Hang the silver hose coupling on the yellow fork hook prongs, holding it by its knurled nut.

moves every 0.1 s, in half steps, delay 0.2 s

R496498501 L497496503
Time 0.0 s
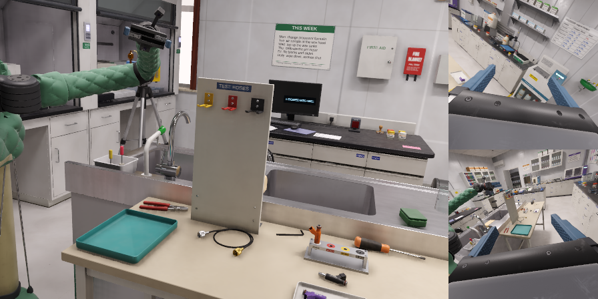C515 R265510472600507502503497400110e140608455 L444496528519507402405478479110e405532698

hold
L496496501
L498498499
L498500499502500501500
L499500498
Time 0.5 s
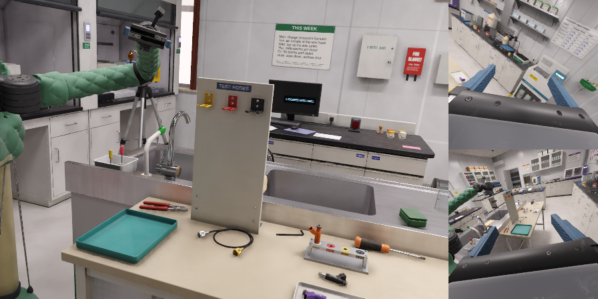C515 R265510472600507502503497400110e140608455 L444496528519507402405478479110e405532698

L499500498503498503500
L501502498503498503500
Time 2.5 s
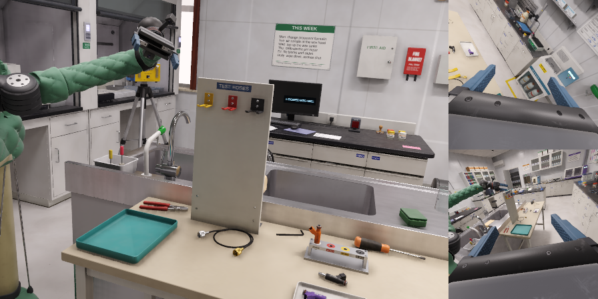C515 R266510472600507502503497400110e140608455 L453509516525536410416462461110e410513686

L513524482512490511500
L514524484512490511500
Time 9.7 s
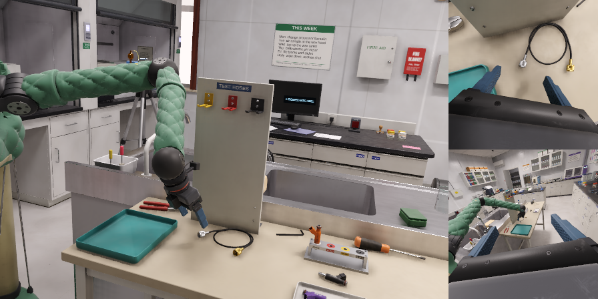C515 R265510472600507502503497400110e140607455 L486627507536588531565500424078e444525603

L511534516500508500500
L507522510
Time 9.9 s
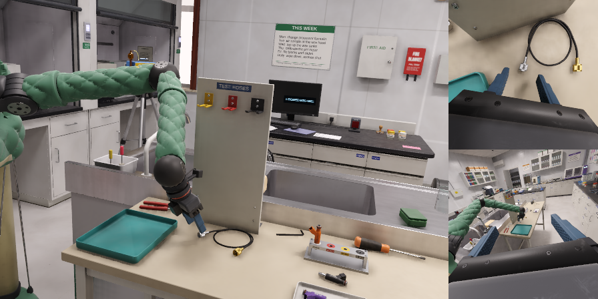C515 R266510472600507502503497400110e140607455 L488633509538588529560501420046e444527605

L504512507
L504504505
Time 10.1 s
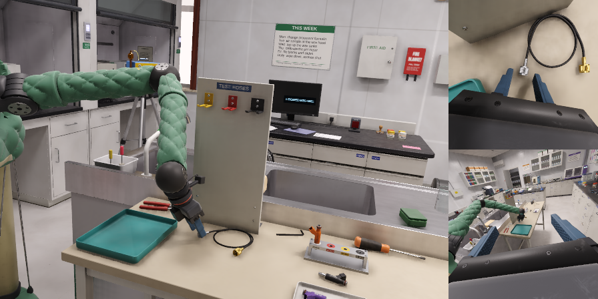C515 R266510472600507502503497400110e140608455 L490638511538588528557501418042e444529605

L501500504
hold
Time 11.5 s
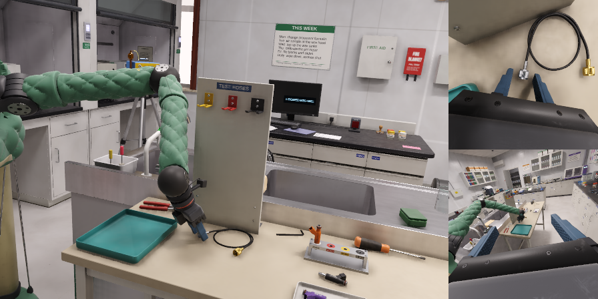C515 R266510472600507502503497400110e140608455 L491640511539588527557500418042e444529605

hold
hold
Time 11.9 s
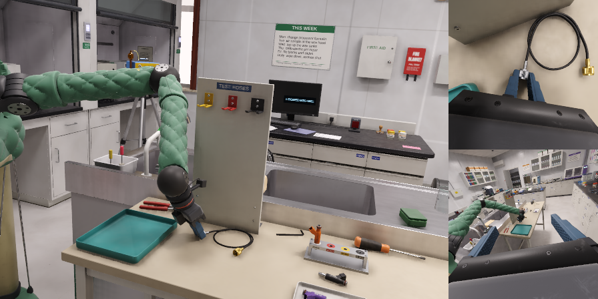C515 R265510472600507502503497400110e140608455 L491640511539588527557500418018e444529605

L497438503509510502500
L495424504514518504500e496480495
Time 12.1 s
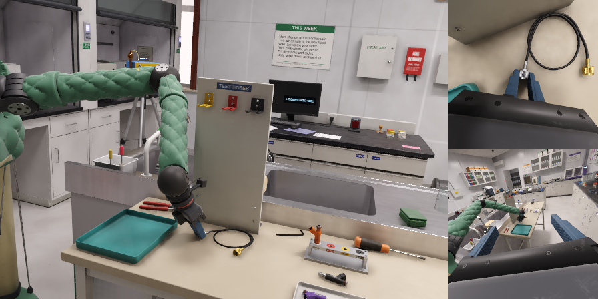C515 R266510471600507502503497400110e140608455 L491639511539588527556501417018e444529605

L495424504518524505500
L495436504521528507500
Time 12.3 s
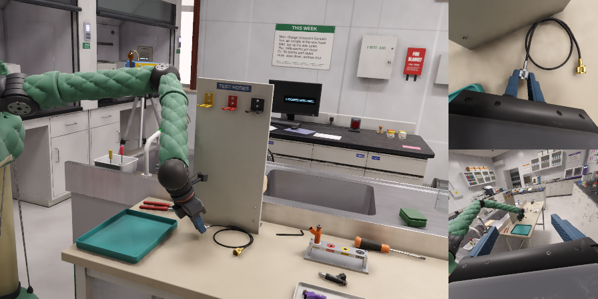C515 R266510472600507502503497400110e140608455 L491633511539588528553503415018e444528607

L495446504523528508500
L495448504524530510500
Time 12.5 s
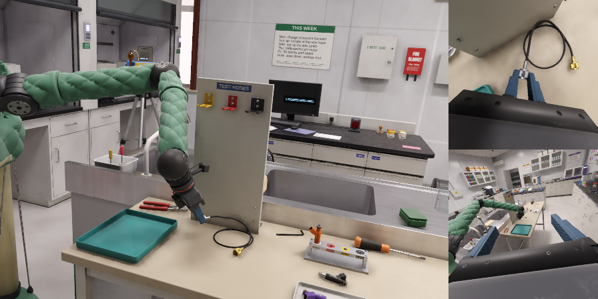C515 R265510472600507502503497400110e140608455 L490624511540587530543512410018e444525609

L495448504524530510500
L493446504524530510500
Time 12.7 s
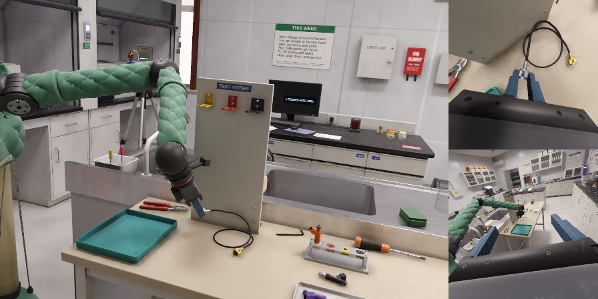C515 R265510472600507502503497400110e140608455 L490620511540586533535519408018e443523608

L493444504524530510500e493470477
L493448506524528510500e494474479
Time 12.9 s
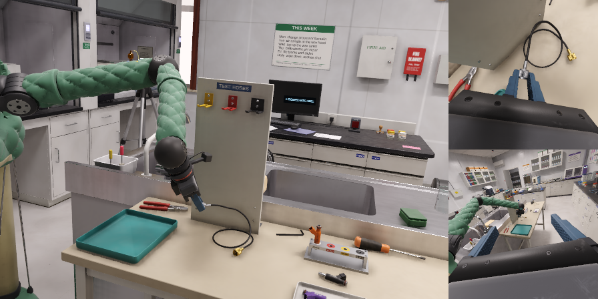C515 R266510471600507502503497400110e140608455 L490614512541584536520530407018e442519607

L495448504524528512500
L495448504524528512500
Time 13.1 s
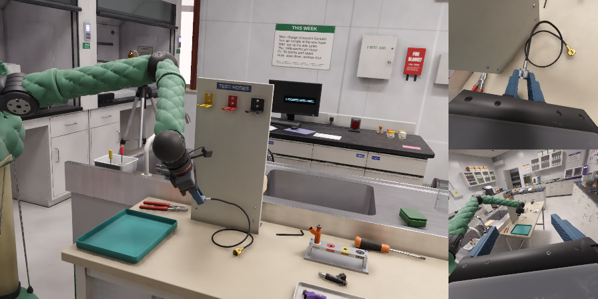C515 R266510472600507502503497400110e140608455 L489609512542583538511537408018e442518607

L493446504522528512500
L493446504522528512500
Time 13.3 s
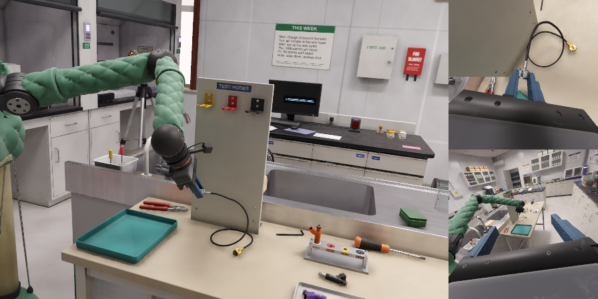C515 R265510472600507502503497400110e140608455 L489604512542581541500545411018e441515606

L493448504525526514500
L492446502525526514500
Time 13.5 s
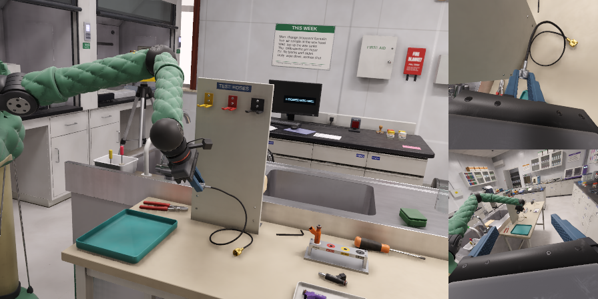C515 R266510471600507502503497400110e140608455 L488599512543579543488552416018e440512606

L495448504525526514500
L495446504525526514500
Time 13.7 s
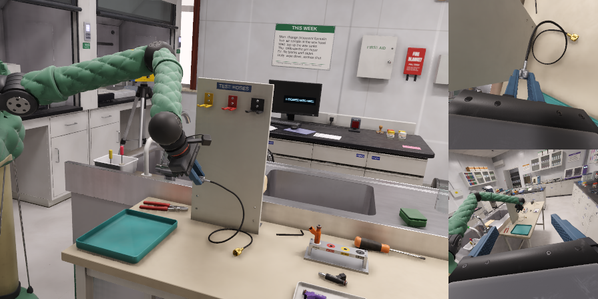C515 R265510472600507502503497400110e140607455 L488594512544578546477559423018e439508605

L493446504525526516500e490474474
L493446504525526516500
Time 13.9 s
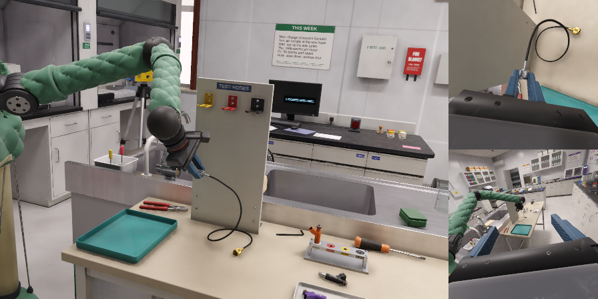C515 R266510472600507502503497400110e140608455 L488589512544576548466564431018e438505603

L493448504523524516500
L492446502524524518500e476448459
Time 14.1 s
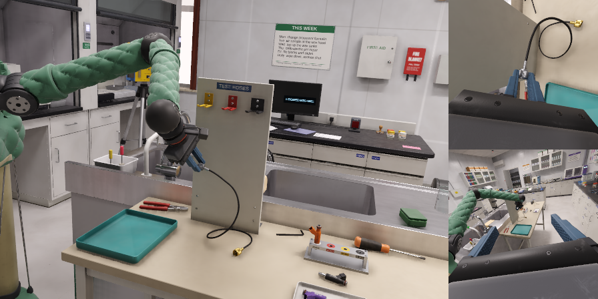C515 R265510471600507502503497400110e140607455 L487583512545573551456568441018e437502603

L493446504526524518500e468436453
L492444502526524518500e468440455
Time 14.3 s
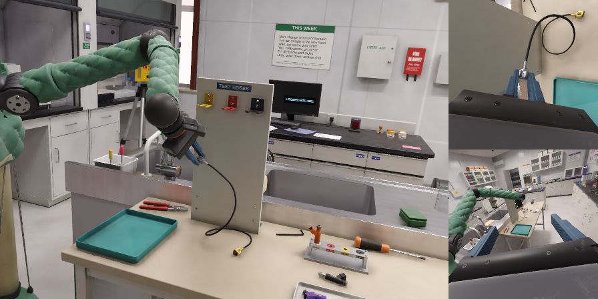C515 R266510472600507502503497400110e140607455 L487578513545572553447569452018e436499602

L492446502526524518500e465440452
L493446504524524520500e466444454
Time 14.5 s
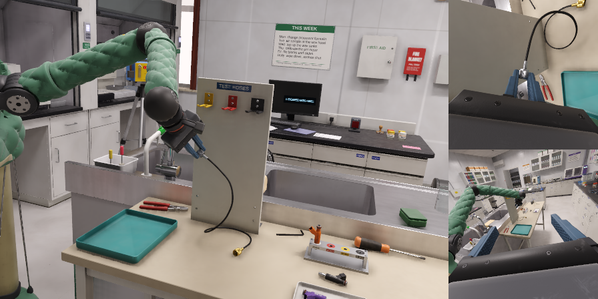C515 R266510472600507502503497400110e140608455 L486573513545569556438570464018e432492599

L493446504524522520500e475462463
L493446504524522520500
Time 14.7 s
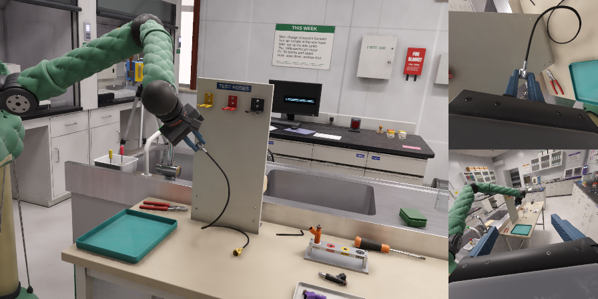C515 R265510471600507502503497400110e140607455 L486566513546566559429567480018e427482595

L495448504524522518500
L495448504524520520500
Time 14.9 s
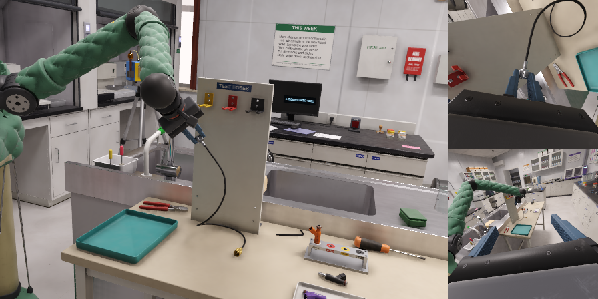C515 R265510471600507502503497400110e140607455 L485562513546565561424564489018e426480594

L492446502526520520500
L490446501526520520500
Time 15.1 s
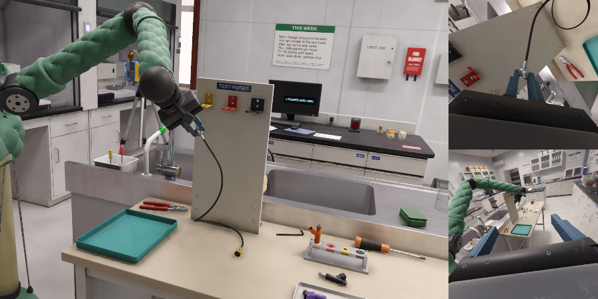C515 R266510472600507502503497400110e140607455 L485556513546562563418557504018e423476593

L490446503527520521500
L493446504525518522500
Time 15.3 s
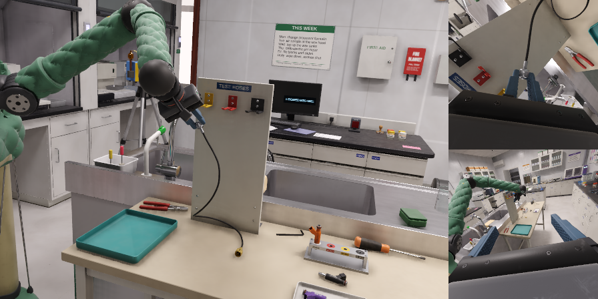C515 R266510472600507502503497400110e140607455 L485552513546560565415551513018e422475592

L493448504525518522500
L493448504525518522500
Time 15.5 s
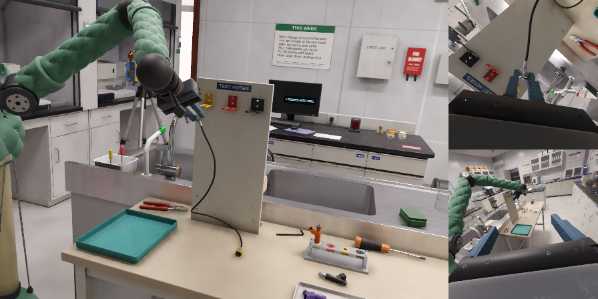C515 R265510471600507502503497400110e140607455 L484546513547557567413543524018e420472591

L492446502526518524500
L492448502525516522500
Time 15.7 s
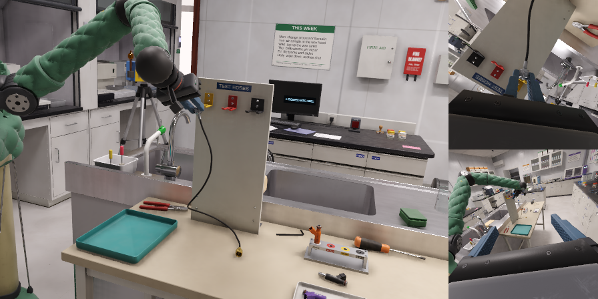C515 R266510472600507502503497400110e140607455 L483540514547554570412530536018e417469589

L492454502523514521500
L495460504520512517500e493496477
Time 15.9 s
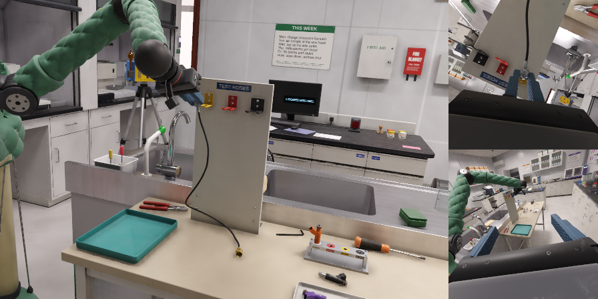C515 R266510472600507502503497400110e140607455 L483536514546552571412521542018e416467589

L495468504514510513500e496500480
L495480504509506508500e496500478
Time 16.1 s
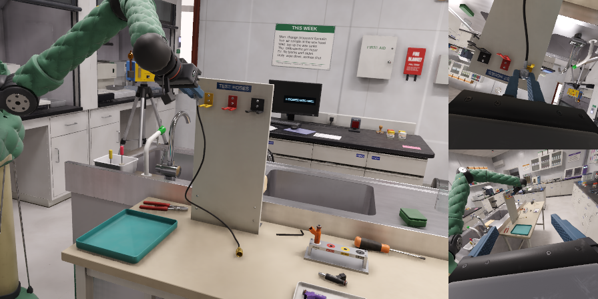C515 R265510472600507502503497400110e140607455 L482531514546550573413510548018e414465588

L497488503
L496492501502500501500
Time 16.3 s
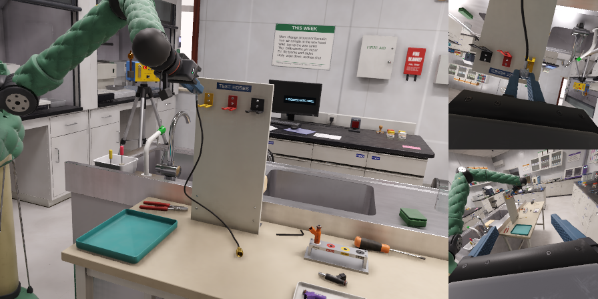C515 R265510471600507502503497400110e140607455 L482528514547548574415502552018e414465588

hold
hold
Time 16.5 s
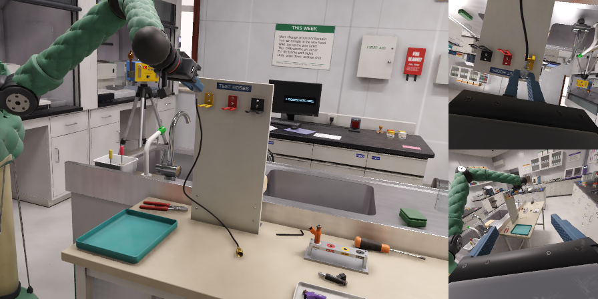C515 R266510472600507502503497400110e140607455 L482527514547548574415500553018e413464588

hold
hold
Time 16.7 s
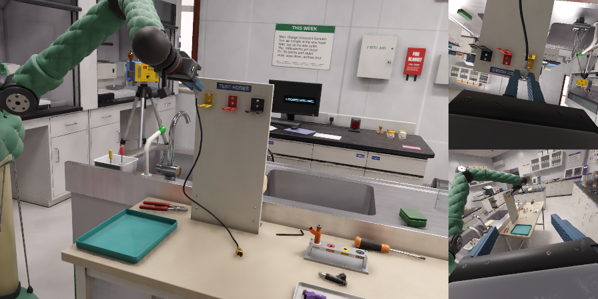C515 R266510472600507502503497400110e140607455 L482527514546547575415499553018e413464587

hold
L497496503
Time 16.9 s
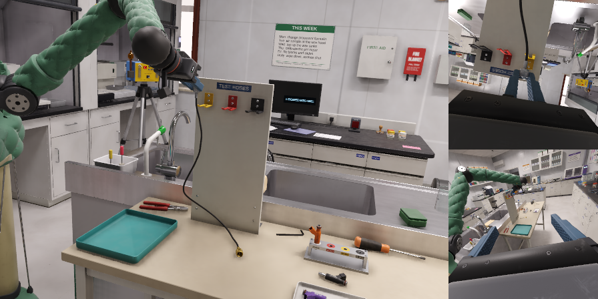C515 R265510471600507502503497400110e140607455 L482527514546547575415499553018e413464587

hold
L497496503
hold
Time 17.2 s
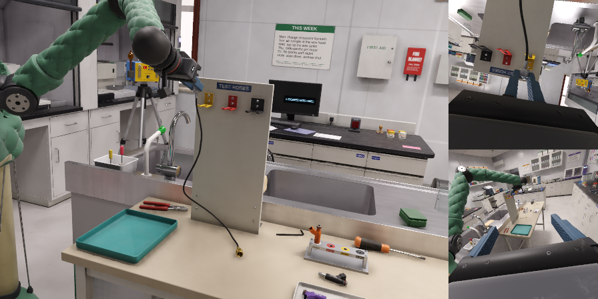C515 R265510472600507502503497400110e140607455 L482527514546547575415499553018e413464587

hold
L498502507
L498510515
L503522524
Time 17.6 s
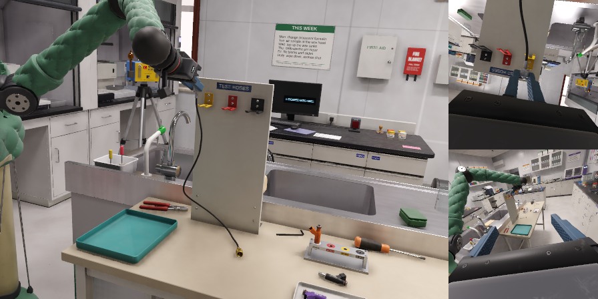C515 R265510472600507502503497400110e140607455 L482527514546547575415499553018e413464588

L505528532498502499500
L507528538
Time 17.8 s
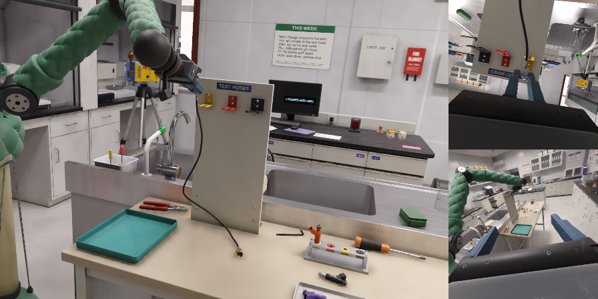C515 R265510471600507502503497400110e140607455 L482529516546547575415499553018e413465589

L507522538
L508512535e498498494
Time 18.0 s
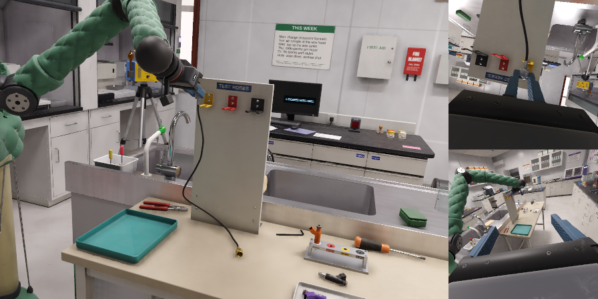C515 R266510472600507502503497400110e140607455 L484533519547548574416500554018e415466591

L507504531e483482484
L505498532e487486489
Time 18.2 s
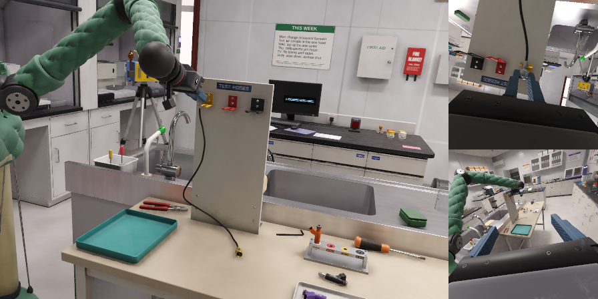C515 R266510472600507502503497400110e140607455 L485536523547548574416500554018e416467595

L504496530
L508500527
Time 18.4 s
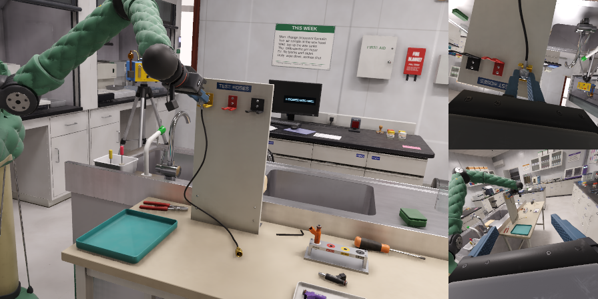C515 R266510472600507502503497400110e140607455 L486536526547548574416500554018e414464595

L507504523
L502506516
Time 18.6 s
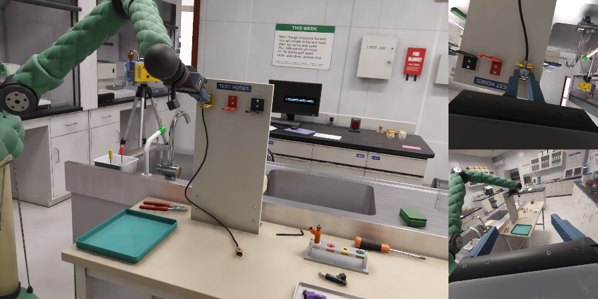C515 R265510471600507502503497400110e140607455 L487537530547548574416501554018e413464599

L498506509
L495502505
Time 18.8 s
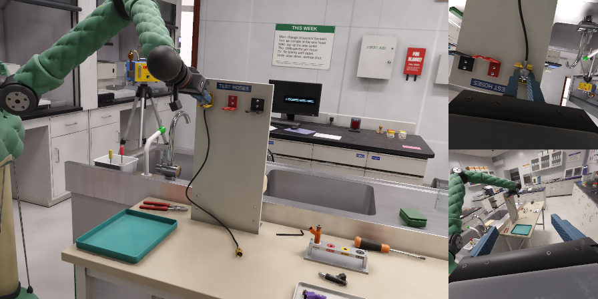C515 R266510472600507502503497400110e140607455 L488538531547548574416500554018e414464599

L495500505
hold
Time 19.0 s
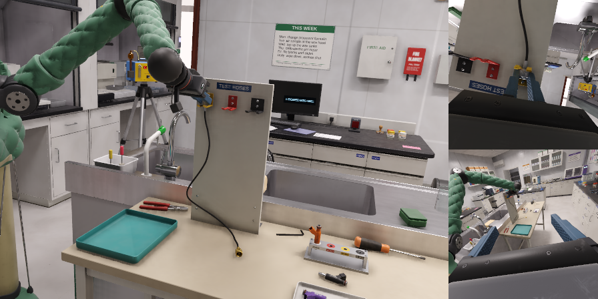C515 R266510472600507502503497400110e140607455 L488539532547548574416500554018e414464600

hold
L499500502
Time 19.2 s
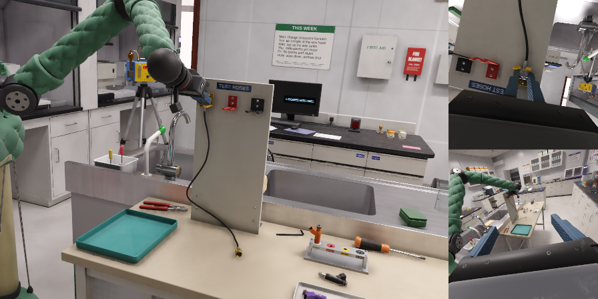C515 R265510471600507502503497400110e140607455 L488539532548547574416501554018e414464600

hold
L497496503
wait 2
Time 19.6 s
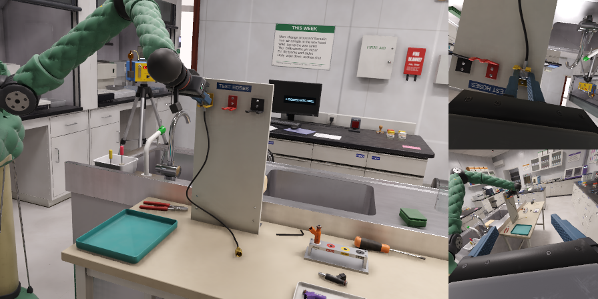C515 R265510472600507502503497400110e140607455 L488539532547547574416500554018e414464600

hold
hold
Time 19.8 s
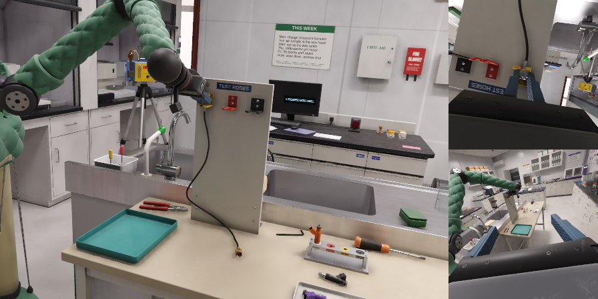C515 R266510472600507502503497400110e140607455 L488539532547548574416500554018e414464600

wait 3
L496496501500500500532
hold
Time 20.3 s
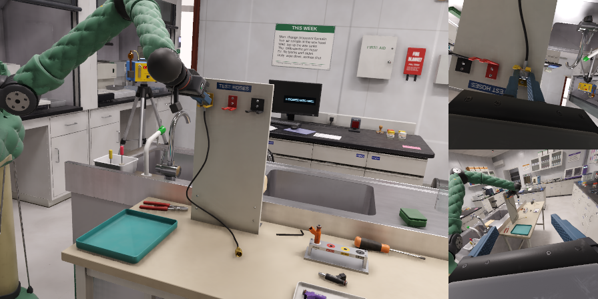C515 R266510472600507502503497400110e140607455 L488539532547548574416500554018e414464600

hold
hold
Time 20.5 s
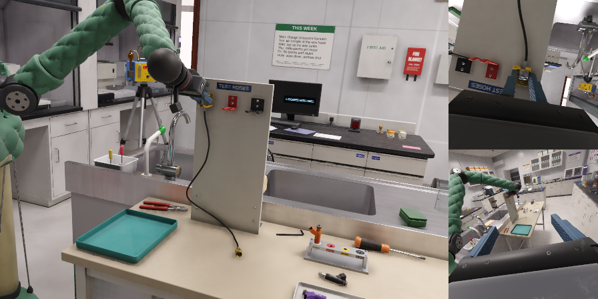C515 R266510472600507502503497400110e140607455 L488539532547548574416500554035e414464600

hold
L491490492
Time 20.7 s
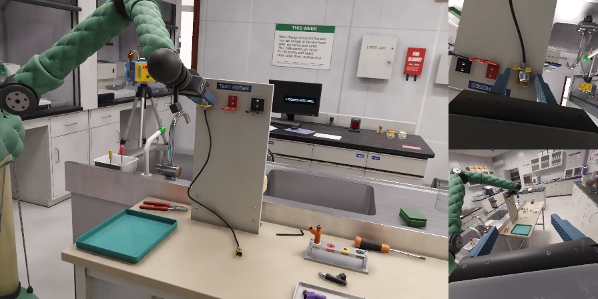C515 R266510472600507502503497400110e140607455 L488539532547548574416500554050e414464600

L483482478
L468468455500504500500
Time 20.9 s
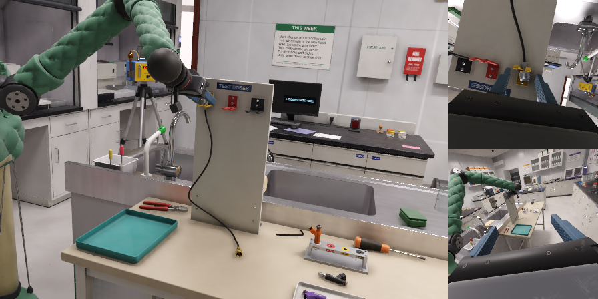C515 R266510472600507502503497400110e140607455 L488539532547548574416500554050e414464600

L457456435500508500500
L452450428500514500500
